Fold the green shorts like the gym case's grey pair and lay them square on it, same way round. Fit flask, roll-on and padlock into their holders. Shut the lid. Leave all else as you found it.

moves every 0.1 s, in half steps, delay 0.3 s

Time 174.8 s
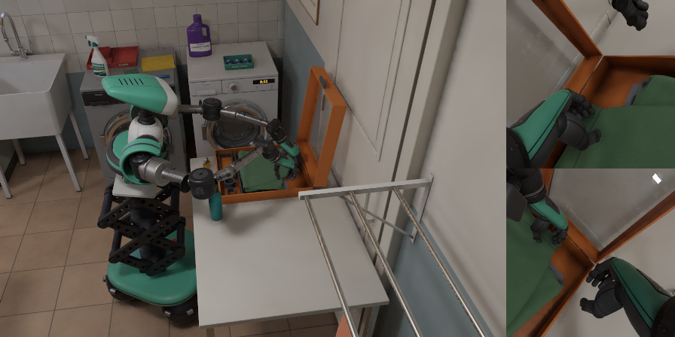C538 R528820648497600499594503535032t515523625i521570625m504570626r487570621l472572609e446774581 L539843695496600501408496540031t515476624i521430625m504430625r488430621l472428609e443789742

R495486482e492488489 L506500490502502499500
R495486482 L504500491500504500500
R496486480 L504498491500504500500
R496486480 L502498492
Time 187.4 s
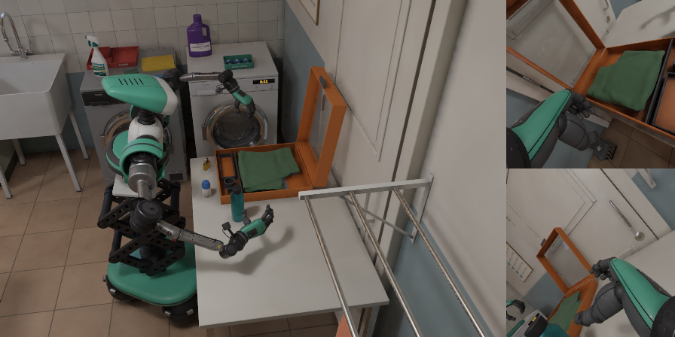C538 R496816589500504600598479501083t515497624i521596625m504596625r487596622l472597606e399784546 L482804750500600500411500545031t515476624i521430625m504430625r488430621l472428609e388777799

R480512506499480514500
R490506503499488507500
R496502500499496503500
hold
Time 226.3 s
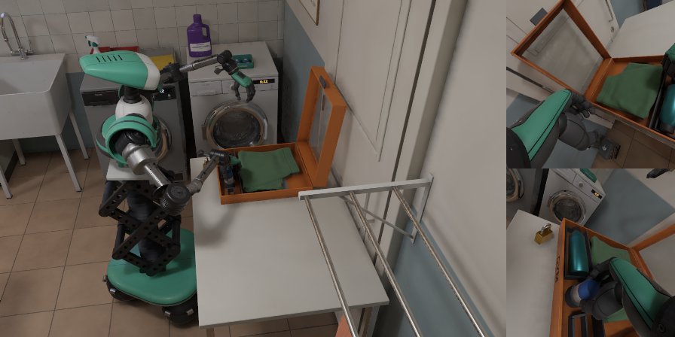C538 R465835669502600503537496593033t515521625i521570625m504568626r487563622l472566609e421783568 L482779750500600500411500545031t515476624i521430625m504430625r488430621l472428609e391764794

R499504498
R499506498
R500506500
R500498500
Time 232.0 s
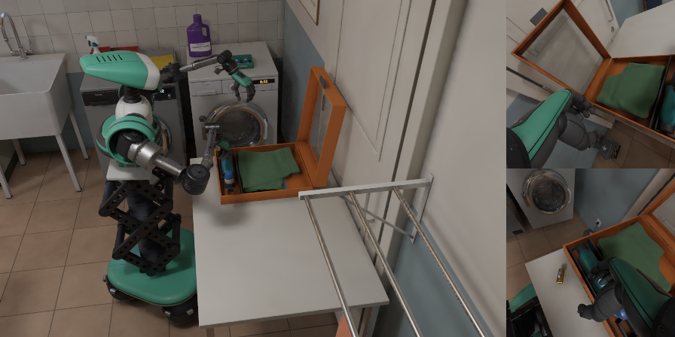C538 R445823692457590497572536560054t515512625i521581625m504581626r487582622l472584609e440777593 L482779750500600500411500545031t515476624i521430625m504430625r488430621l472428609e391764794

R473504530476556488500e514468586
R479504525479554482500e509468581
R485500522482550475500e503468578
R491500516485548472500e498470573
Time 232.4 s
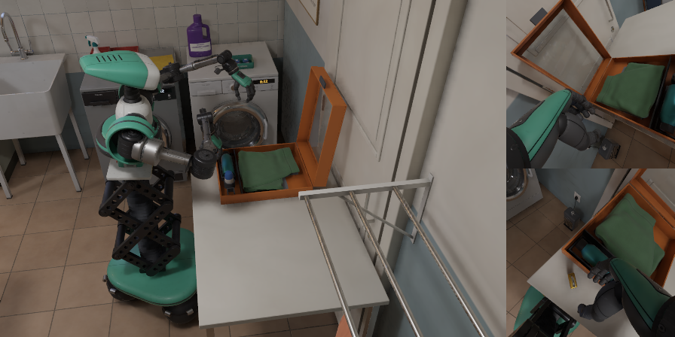C538 R437825701453588497586547521054t515512625i521581625m504581626r487582622l472584609e446772611 L482779750500600500411500545031t515476624i521430625m504430625r488430621l472428609e391764794

R494496514490544469500e495468566
R496494509493538470500e493472556
R499492507496532471500e491478548
R501492506497526474500e491484539
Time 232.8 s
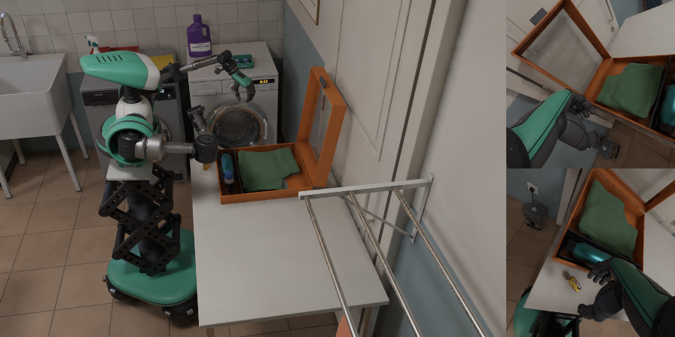C538 R434826705467594500593532481054t515512625i521581625m504581626r487582622l472584609e446765627 L482779750500600500411500545031t515476624i521430625m504430625r488430621l472428609e391764794

R500494504500520479500e492486532
R501494502501514486500
R500496500500508491500
R500498500
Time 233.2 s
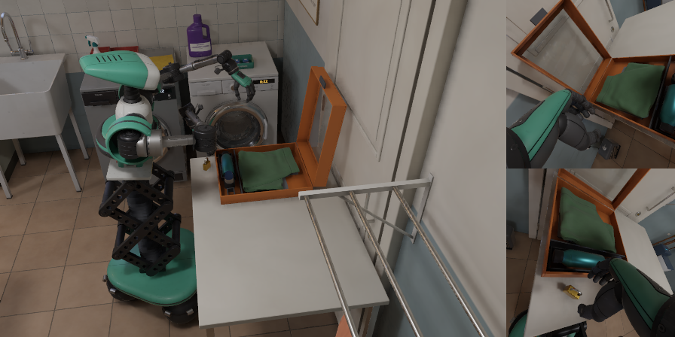C538 R435824707488599502590512458054t515512625i521581625m504581626r487582622l472584609e445761638 L482779750500600500411500545031t515476624i521430625m504430625r488430621l472428609e391764794

hold
hold
R500506500t500503500i500497500m500496500r500497500l500498500
R500514500t500505500i500495500m500494500r500495500l500495500e497522499
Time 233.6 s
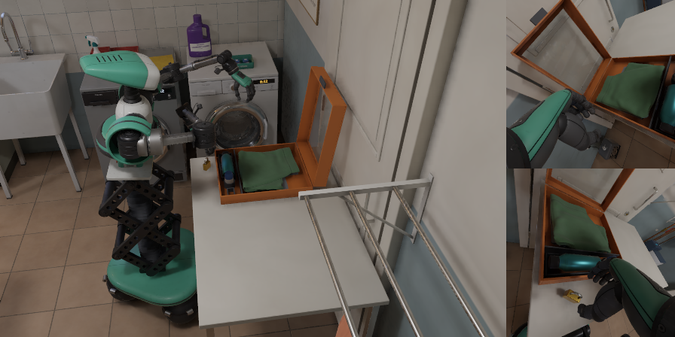C538 R435824708496600503588505452054t515512625i521581625m504581626r487582622l472584609e444760641 L482779750500600500411500545031t515476624i521430625m504430625r488430621l472428609e391764794

R500524500i500495500m500494500r500495500e497536495
R499530498t500504500i500495500m500496500r500495500l500496500e494546494
R499532498500498500500t500504500l500496500e494548492
R497530499t500504499m500498499e492548493
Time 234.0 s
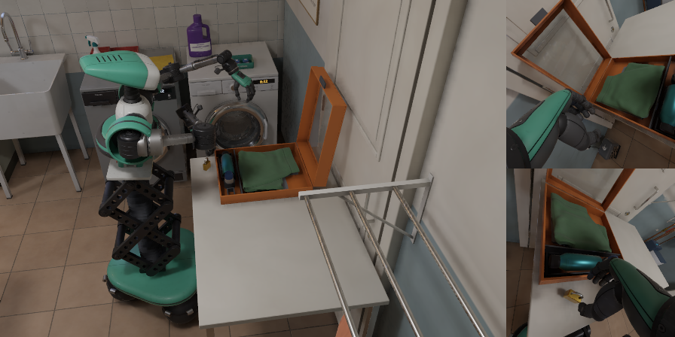C538 R435826708495600502588505452046t515516625i521577626m504576626r487578622l472580609e444761641 L482779750500600500411500545031t515476624i521430625m504430625r488430621l472428609e391764794

R499532498t500501500m500499500e489546492
R499532498t500501500e487546493
R499532498e487544493
R497532499e486546494
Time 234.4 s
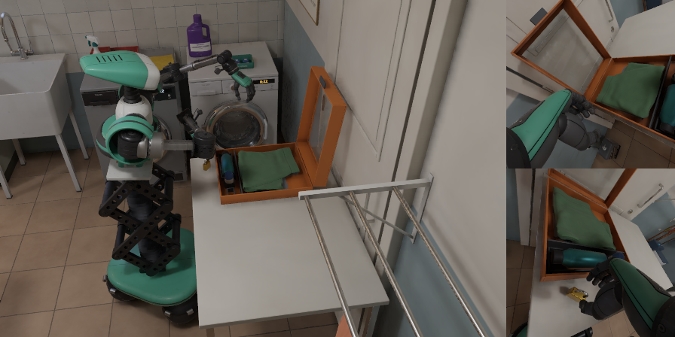C538 R435832707495600502588505453038t515520624i521574625m504573625r487574622l472576609e442771639 L482779750500600500411500545031t515476624i521430625m504430625r488430621l472428609e391764794

R500530500e483544493
R500530500e483540493
R499526498e486532494
R497520499e488524495
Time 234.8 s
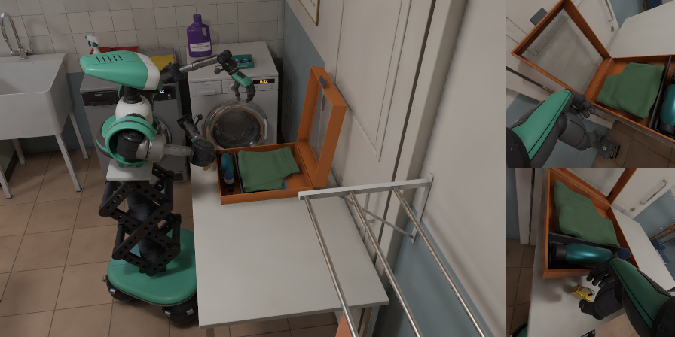C538 R435839707495600502588505453038t515521624i521573625m504573626r487574622l472576609e440780638 L482779750500600500411500545031t515476624i521430625m504430625r488430621l472428609e391764794

Re494512497
R500502500
hold
hold
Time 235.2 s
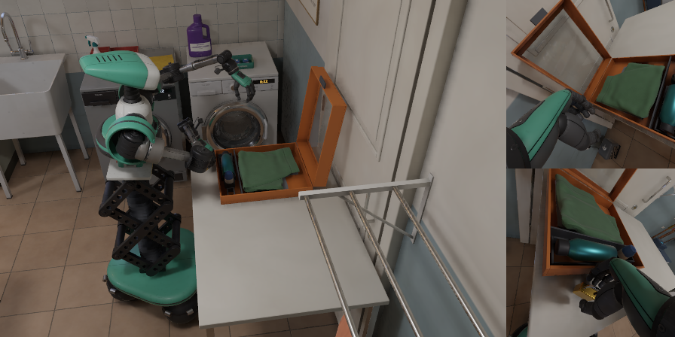C538 R435844707495600502588505453037t515521624i521573625m504573626r487574622l472576609e437787637 L482779750500600500411500545031t515476624i521430625m504430625r488430621l472428609e391764794

Rt500503500i500497500m500496500r500496500l500497500
Rt500505500i500495500m500494500r500494500l500495500
Ri500495500m500494500r500494500l500495500
Rt500504500i500495500m500494500r500494500l500495500
Rt500504500i500495500m500494500r500494500l500495500
Rt500504500i500494500m500494500r500494500l500495500
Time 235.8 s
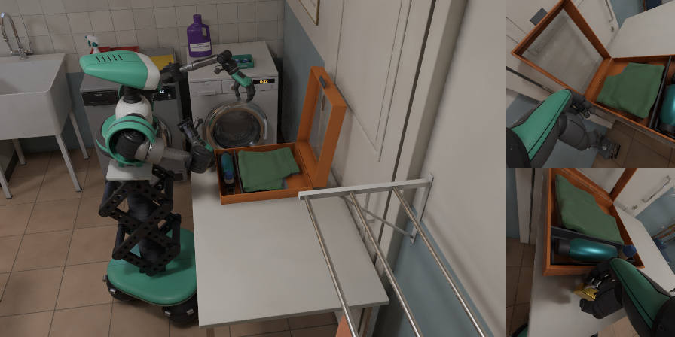C538 R435844707495600502588505453032t515523624i521571626m504569626r487571622l472573609e436788637 L482779750500600500411500545031t515476624i521430625m504430625r488430621l472428609e391764794

Rt499505500i500494500m500497500r500494500l501494500
Rt499505500i500494500m500500499r500494500l501494500
Rt499500500r500494500l500494500
Rt501511497i499494498m500495498r500497499l500494500
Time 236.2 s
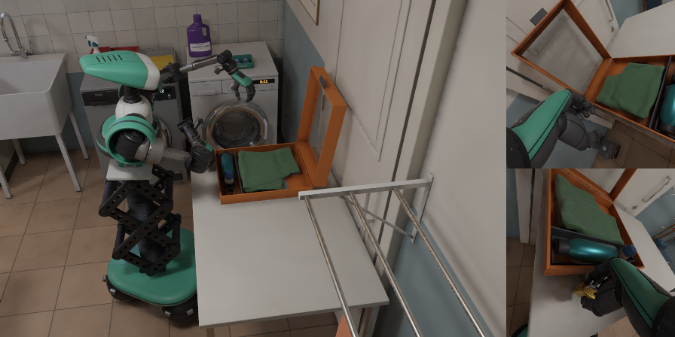C538 R435844707495600502588505453020t516528624i521564626m504562626r487563622l472567609e436788637 L482779750500600500411500545031t515476624i521430625m504430625r488430621l472428609e391764794

Rt502524491i499489495m501492497r501495498
Rt503528489i499487494m501491497
Rm500493498
Rt501526490i499484495m500492498
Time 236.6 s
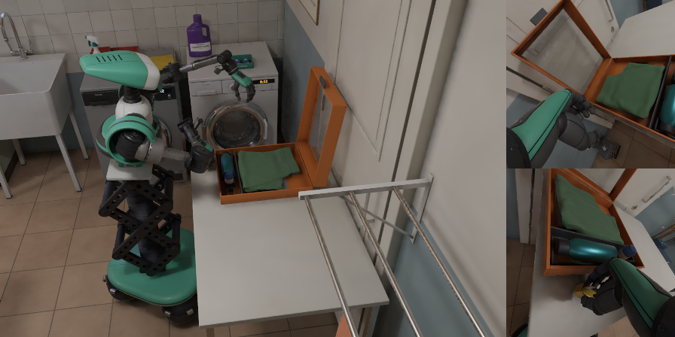C538 R435844707495600503588505453017t515529625i521560626m504561625r487558622l472559609e436788637 L482779750500600500411500545031t515476624i521430625m504430625r488430621l472428609e391764794

Rt500526490i499483494m500492497
Rt500527489
Ri500482493m501492496
Rt500528488
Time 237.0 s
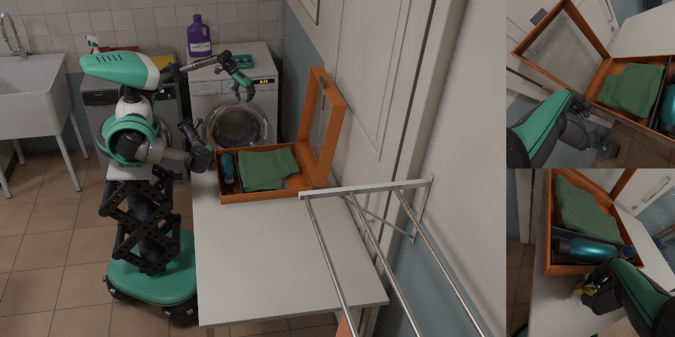C538 R435844707495600502588505453014t517532624i521562626m504559625r488557622l473557609e436788637 L482779750500600500411500545031t515476624i521430625m504430625r488430621l472428609e391764794

R500490500t500529488
R501476497m500491497
R501462497e513476500
R500452496e521460500
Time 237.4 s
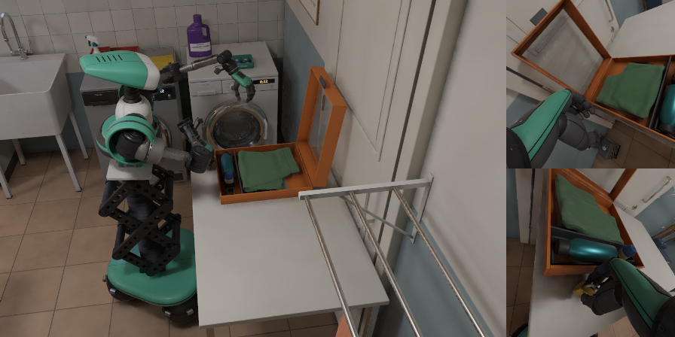C538 R435844707495600502588505453014t517531624i521561626m504559625r488557622l473557609e436788637 L482779750500600500411500545031t515476624i521430625m504430625r488430621l472428609e391764794

R500450491500494500500e522456495
R503452485500488500500e522460481
R508456477500482500500e523456472
R510458472500482500500e527446465
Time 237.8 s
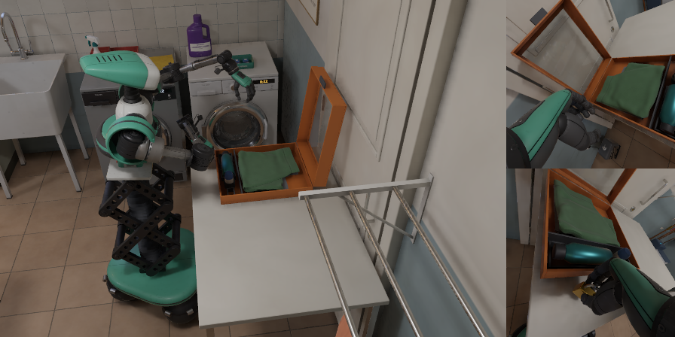C538 R435838707495600503588505453014t517531624i521561626m504559626r488557622l473557609e439783637 L482779750500600500411500545031t515476624i521430625m504430625r488430621l472428609e391764794

R512464467498482501500t499529488m501491496e526440463
R513468466498482501500e522438461
R515472465500484500500e518438457
R516474462500484500500e514440454
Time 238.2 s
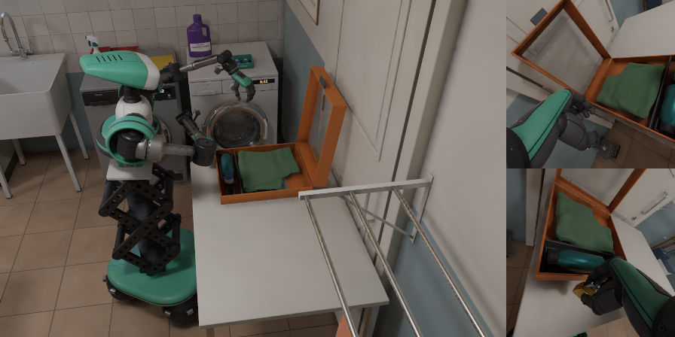C538 R436828702495600502593505463014t517531624i521561626m504559626r488557622l473557609e444774631 L482779750500600500411500545031t515476624i521430625m504430625r488430621l472428609e391764794

R517476459500484500500e508454448
R518478457498484501500e505468441
R522480456498484501500e500478436
R522484456500484500500e497478436
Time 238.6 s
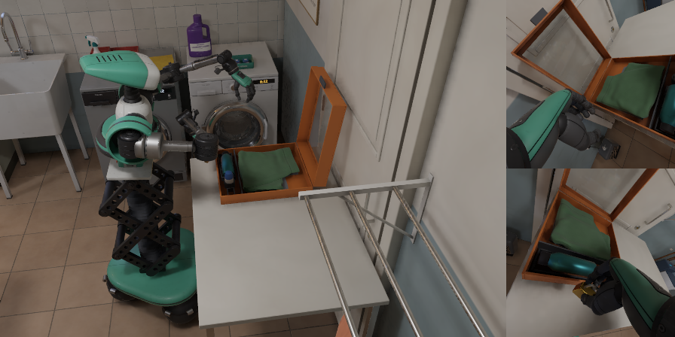C538 R439823695495600502597505474014t517531624i521561626m504559626r488557622l473557609e448761622 L482779750500600500411500545031t515476624i521430625m504430625r488430621l472428609e391764794

R524486455500486500500t498529488m500490495
R524488455500486500500
R525492457500484500500
R523496458500484500500
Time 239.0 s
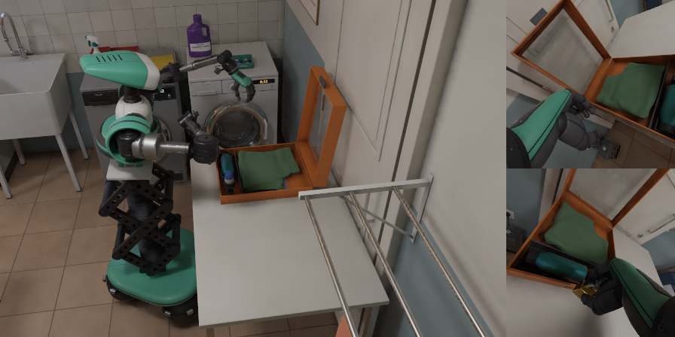C538 R444819686495600501599505486014t517531624i521561626m504559626r488557622l473557609e448755609 L482779750500600500411500545031t515476624i521430625m504430625r488430621l472428609e391764794

R525498457500484500500
R527498458500484500500e475502432
R529500457500484500500
R529500457500484500500
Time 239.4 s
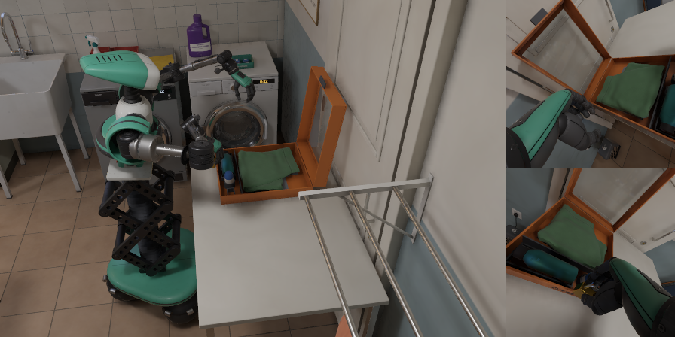C538 R449818677495600500600505497014t516531624i521561626m503559625r488557622l473557609e445753595 L482779750500600500411500545031t515476624i521430625m504430625r488430621l472428609e391764794

R530500459500484500500
R531500461500484500500
R529500464500484500500
R527502465500484500500
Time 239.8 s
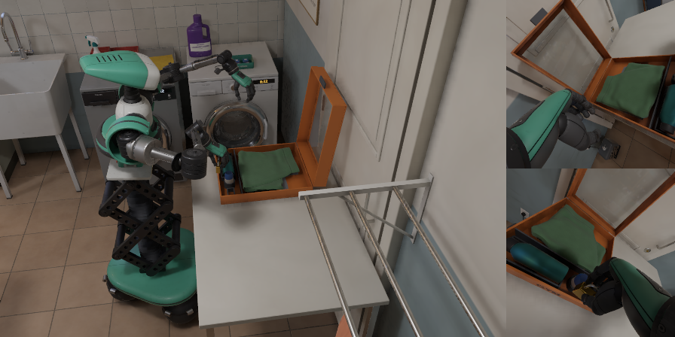C538 R455818668495600500599505509014t516531624i521561626m503559625r488557622l473557609e439753582 L482779750500600500411500545031t515476624i521430625m504430625r488430621l472428609e391764794

R526508468500486500500
R525516471500490500500t497528488
R523528474500490500500
R521536475500492500500e484506483
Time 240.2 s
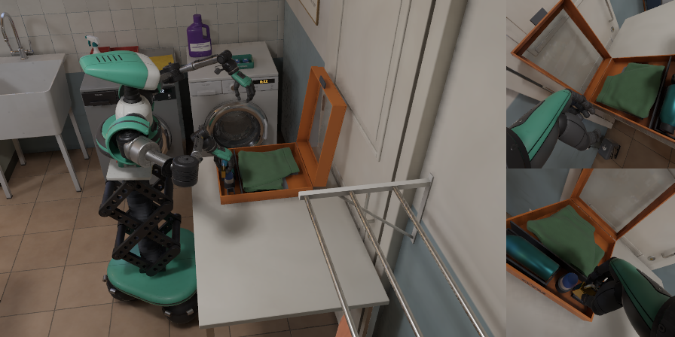C538 R461818660495600499598505521014t516531624i521561626m503559625r488557622l473557609e433752571 L482779750500600500411500545031t515476624i521430625m504430625r488430621l472428609e391764794

R517534482500494500500
R513524486500494500500
R505514493
R501504497
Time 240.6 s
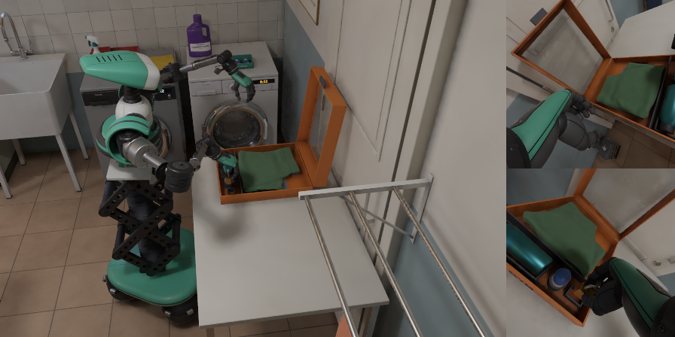C538 R466824655495600498596506528014t515531624i521561626m503559625r488558622l473557609e428754566 L482779750500600500411500545031t515476624i521430625m504430625r488430621l472428609e391764794

hold
hold
hold
R500498500
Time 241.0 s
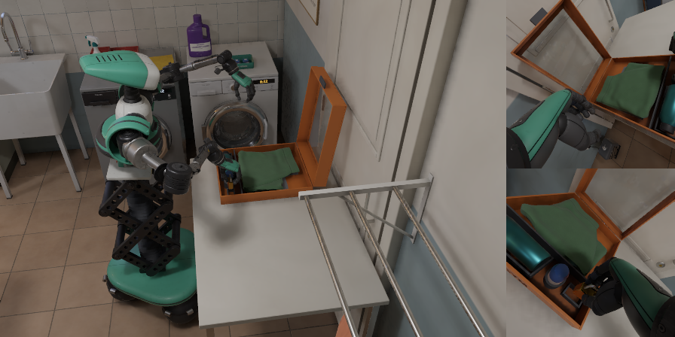C538 R468828653495600498595506530014t515531624i521561626m503559625r488558622l473557609e427755565 L482779750500600500411500545031t515476624i521430625m504430625r488430621l472428609e391764794

R501502502
R501506502500502500500
R501510502t499529488m501489494
R503510501
R502510499502502499500
R500510500
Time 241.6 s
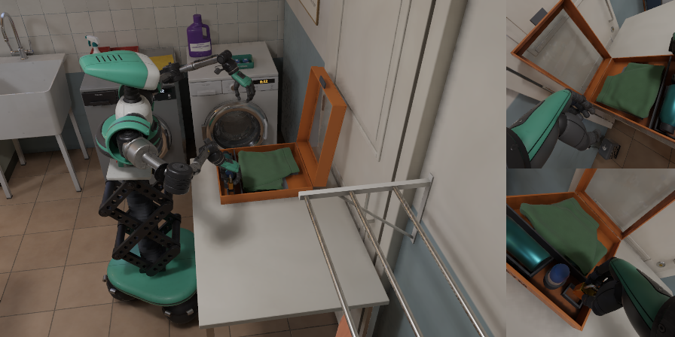C538 R468829653495600498595506530014t515531624i521561626m503559625r488558622l473557609e428755566 L482779750500600500411500545031t515476624i521430625m504430625r488430621l472428609e391764794

R500510500500502500500
R501510502499502498500
R500510500
R500510500500502500500
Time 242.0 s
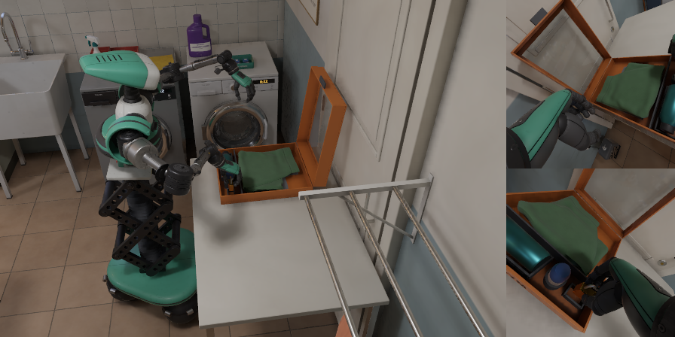C538 R468831653495600499596505529014t515531624i521561626m504559625r488558622l473557609e428757566 L482779750500600500411500545031t515476624i521430625m504430625r488430621l472428609e391764794

R500510500
R500510500
R500510500
R498508501
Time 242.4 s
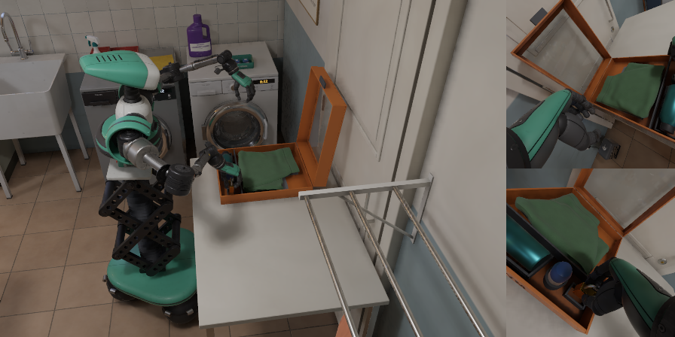C538 R468834653495600499596505527014t515531624i521561626m504559625r488558622l473557609e429758567 L482779750500600500411500545031t515476624i521430625m504430625r488430621l472428609e391764794

R498508501
R500510500
R500510500
R500510500
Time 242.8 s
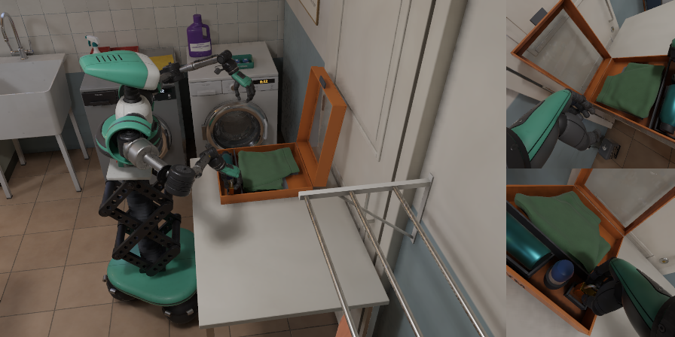C538 R468836653495600499596505527014t515531624i521561626m504559625r488558622l473557609e429759567 L482779750500600500411500545031t515476624i521430625m504430625r488430621l472428609e391764794

R500510500
R499510498
R499510498
R500510500
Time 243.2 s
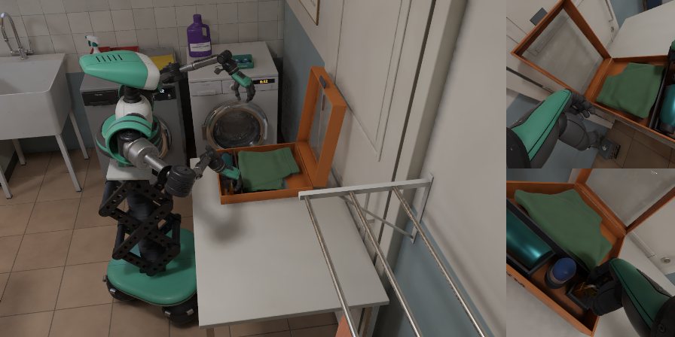C538 R468839653495600499596505527014t515531624i521561626m504559625r488558622l473557609e429760568 L482779750500600500411500545031t515476624i521430625m504430625r488430621l472428609e391764794

R498510501e506498506
R498508501
R500508500
R500510500
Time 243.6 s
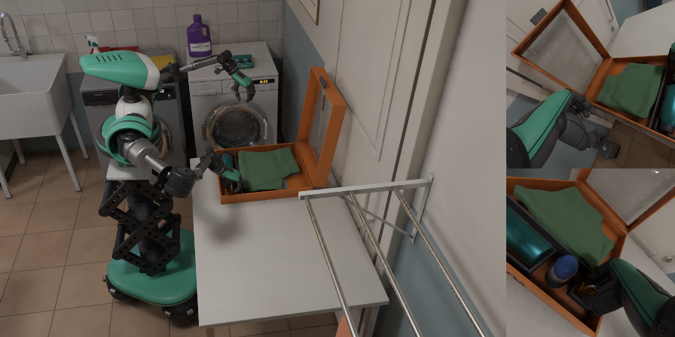C538 R468841653495600499596505527014t515531624i521561626m504559625r488558622l473557609e429762568 L482779750500600500411500545031t515476624i521430625m504430625r488430621l472428609e391764794

hold
R499498498
hold
R500498500
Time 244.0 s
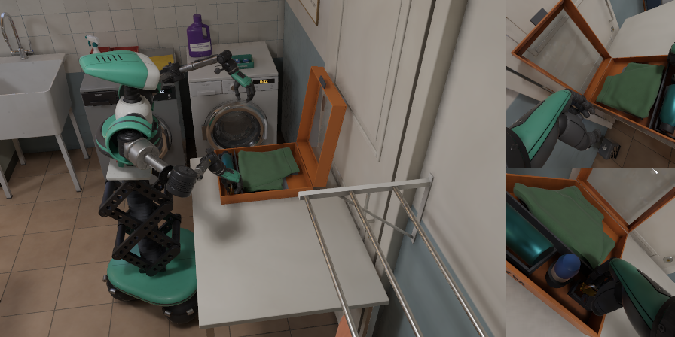C538 R469843653496600499596505527014t515531624i521560625m504559625r488557622l473557609e430761569 L482779750500600500411500545031t515476624i521430625m504430625r488430621l472428609e391764794

hold
hold
hold
R500500500t499515496i500492498m501494498r500498499
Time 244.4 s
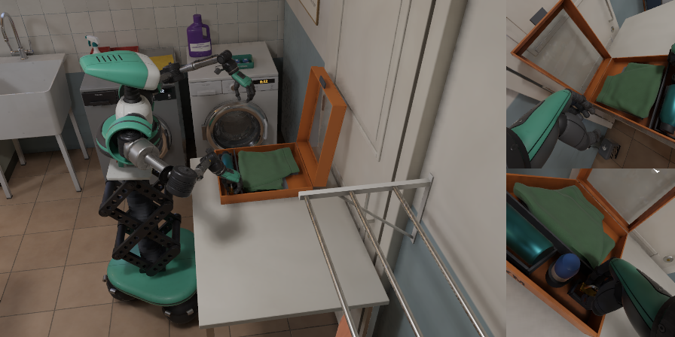C538 R468843653495600499596505527014t515531624i521560625m504559625r488558622l473557609e430761569 L482779750500600500411500545031t515476624i521430625m504430625r488430621l472428609e391764794

Rt499500500i500499500m500499500r500499500
Rt500499500i500501500m500501500r500501500l500501500
Rt500500499i500502500m500502500r500502500l500502500
Rt500500499i500503500m500503500r500503500l500503500
Rt500499500i500504500m500503500r500503500l500504500
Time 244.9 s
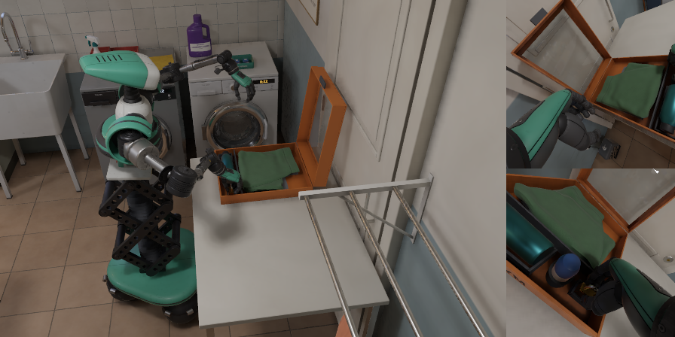C538 R468842653495600499596505527016t515529625i521560626m504559625r487558622l473557609e430762569 L482779750500600500411500545031t515476624i521430625m504430625r488430621l472428609e391764794

Rt500493500i500510500m500509500r500510500l499511500
Rt500492500i500512500m500509500r500510500l500510500
Rt500496500i500507500r500509500l500510500
Ri500501500m500506501l501506500
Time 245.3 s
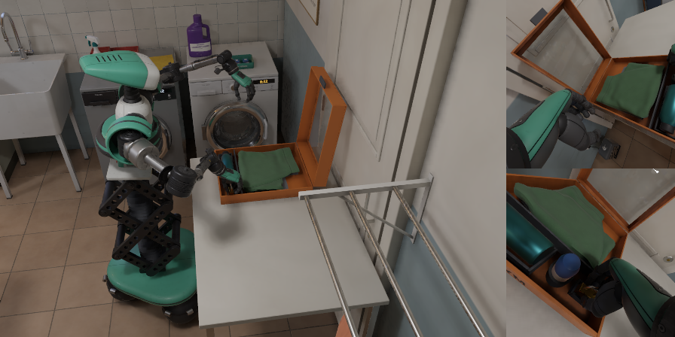C538 R468843653495600499596505527020t515527624i521563625m504562625r487561622l473560609e430762569 L482779750500600500411500545031t515476624i521430625m504430625r488430621l472428609e391764794

Rt500501500m500506501l500504500
Rt500501500m500507501
hold
Rm500508502
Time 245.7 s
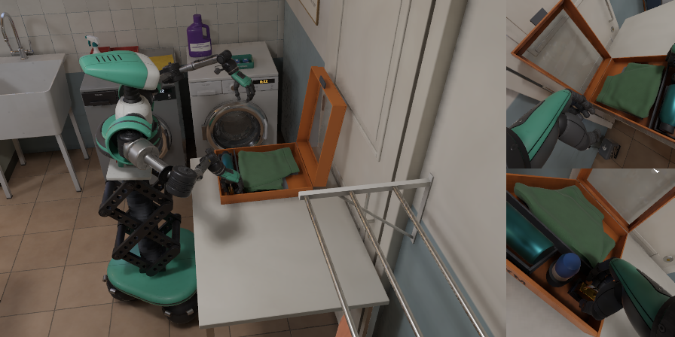C538 R468843653495600499596505527034t515521624i521573625m504567624r487572622l472572609e430762569 L482779750500600500411500545031t515476624i521430625m504430625r488430621l472428609e391764794

Rm500508502
Rm500509502
hold
R504494500m500510502
R505486502
R505474502
R503466501
R502460499m500496499
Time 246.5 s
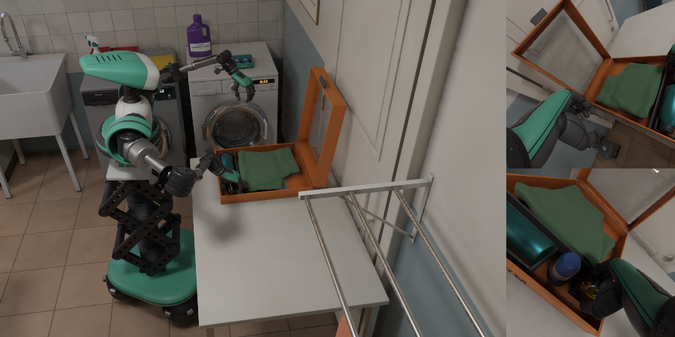C538 R468842653495600499596505527034t515522624i521572625m504570625r487572622l472574609e430761568 L482779750500600500411500545031t515476624i521430625m504430625r488430621l472428609e391764794

R500458500m500494499
R500458500m500494499
R503458501
R501464502e499480498
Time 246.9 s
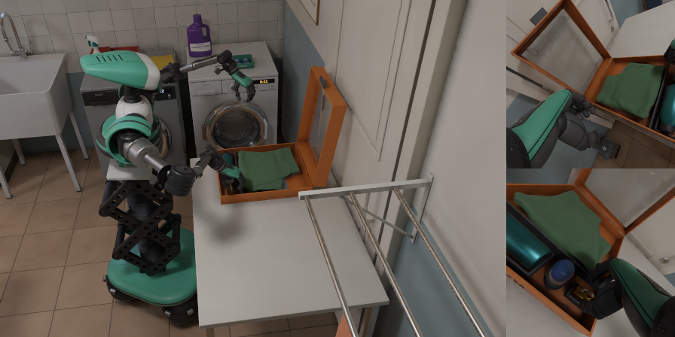C538 R469836653495600499596505527038t515522624i521572625m504577626r487572622l472574609e429759567 L482779750500600500411500545031t515476624i521430625m504430625r488430621l472428609e391764794

R500470500
R500480500
hold
R500498500
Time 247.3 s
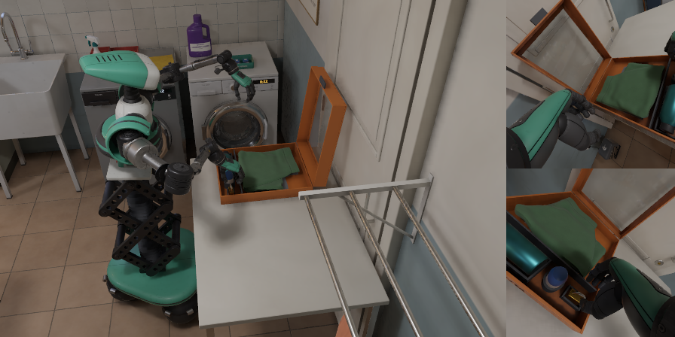C538 R469827653495600499596505527035t515522624i521572625m504572625r487572622l472574609e428755566 L482779750500600500411500545031t515476624i521430625m504430625r488430621l472428609e391764794

hold
hold
R498492501t500503500i500498500m500499500r500498500l500499500 L503496501497496499500t500506500i500494500m500494500r500494500l500494500
R499484503501500497500t500512498i500494499m500496499 L505494502494490497500t500508500i500492500m500493500r500492500l500492500
R500474504500500496500t500504500i500498500m500498500 L511492503490484494500
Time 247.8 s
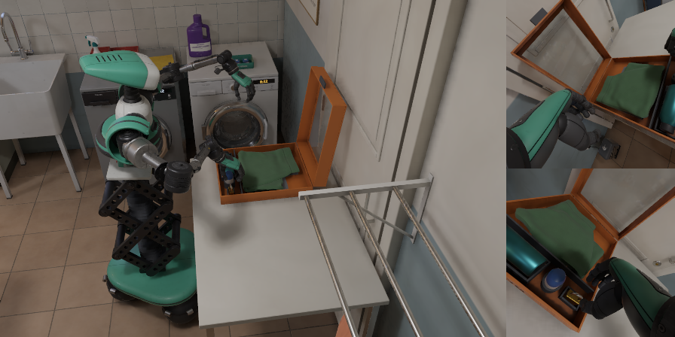C538 R469825653495600499596505527035t515522624i521572625m504572625r487572622l472574609e428754566 L482779750500600500411500545031t515476624i521430625m504430625r488430621l472428609e391764794

R498468505502500495500t500498500i500501500l500499500 L513490502487480493500
R498462508502500495500m500501500 L515488503485478492500
R499462507501502493500 L517488502486478494500
R499464507501502493500 L517490502486478494500
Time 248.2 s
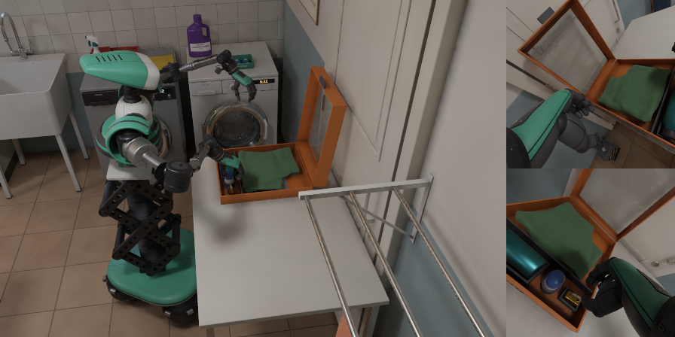C538 R469822654497600499596503527024t515529623i521568625m504569625r487570622l472573609e428753566 L483778750502600496408504539045t515483624i521423625m504423625r488423621l472421609e390764794

R500464509502502495500 L516490500486478491500
R500462509502502495500e504484507 L517490502486478491500
R500462509502500495500e502480504 L516490500487478493500
R501462511501500493500 L518490500486478494500
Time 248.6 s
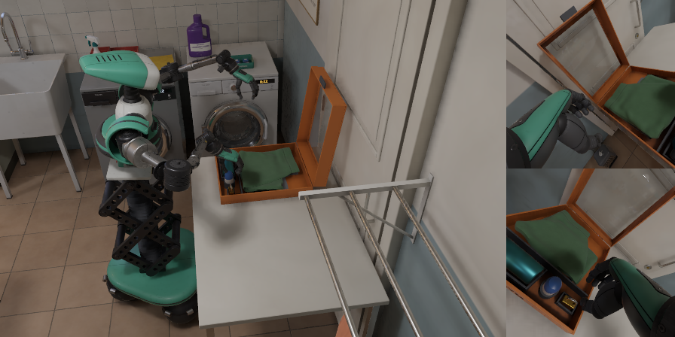C538 R469815655502600500596499526031t515524624i521570625m504570625r487570622l472572609e428751565 L487775750508599486403511523047t515484624i521422625m504423625r488422621l472420609e389764794

R501462511501502493500 L520490499485480492500
R501462511502502495500 L521492500486480491500
R501462511502500495500 L518492500487478493500
R502460512502500495500 L518492500486478494500
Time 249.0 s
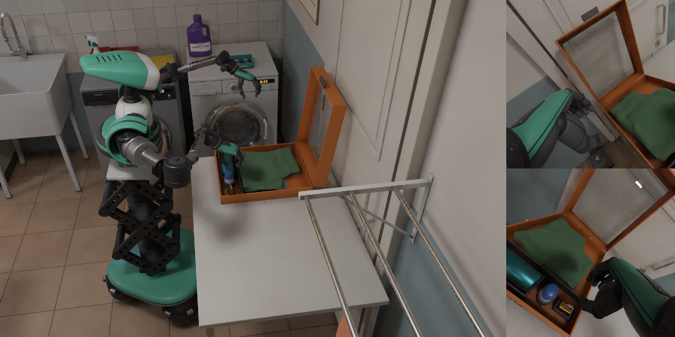C538 R469807657506600501596494526031t515524624i521570625m504570625r487570622l472572609e428748566 L491773750516596479402518506047t515484624i521422625m504423625r488422621l472420609e388765795

R502460512501502493500 L520492499485478492500
R502460512501502493500 L521494498486478491500
R502458512501502493500 L520494496487478493500
R503458514502502492500e505476509 L520492496487478493500
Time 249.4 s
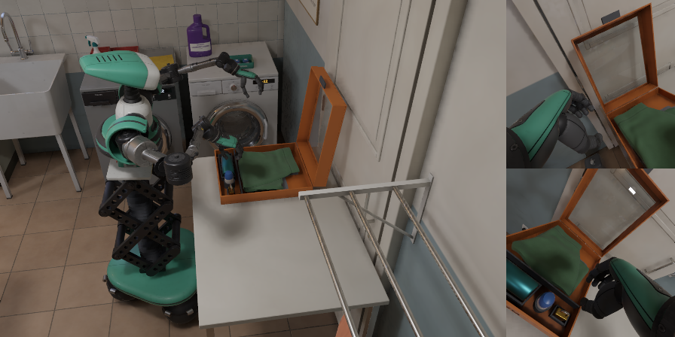C538 R470799660510599502596490525031t515524624i521570625m504570625r487570622l472572609e429745567 L495772750525593472403523489047t515484624i521422625m504423625r488422621l472420609e388766794

R503458514502502492500 L523492497486478494500
R504458516501502493500 L523492497485478492500
R505458518501502493500 L523494497486478491500
R505458518502500492500 L523492497487478493500
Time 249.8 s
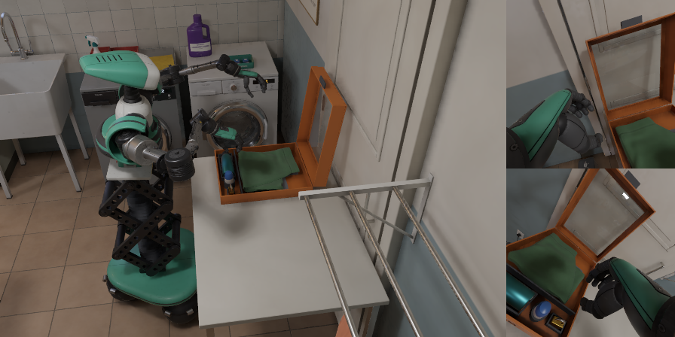C538 R470790662516599503596484523031t515524624i521570625m504570625r487570622l472572609e430742570 L500770749535588468408526471047t515484624i521422625m504423625r488422621l472420609e390767793

R507458517502500492500 L525494496486478494500
R508456519502502492500 L526494493486478494500
R506456520501502493500 L526494493487478493500
R506456520501502493500 L527494495487478493500
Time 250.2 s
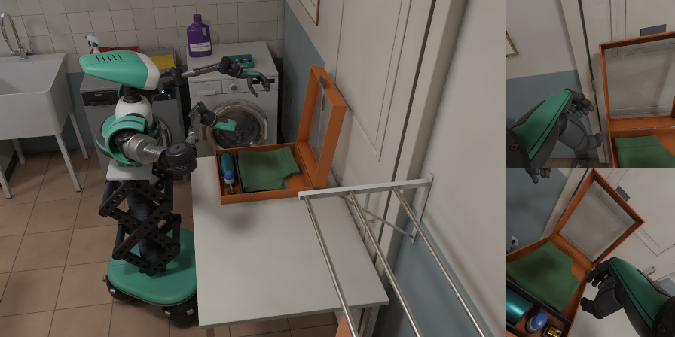C538 R471781666521598504595479522031t515524624i521570625m504570625r487570622l472572609e432738573 L506768748545583466415527454047t515484624i521422625m504423625r488422621l472420609e394770791

R509454520502502492500e504472520 L528494497486478491500
R507454521502502492500e504474520 L527496495486478491500e525508482
R509454520502502492500e504476520 L527496495486478491500
R509452520502502492500e506482520 L528496494486478494500
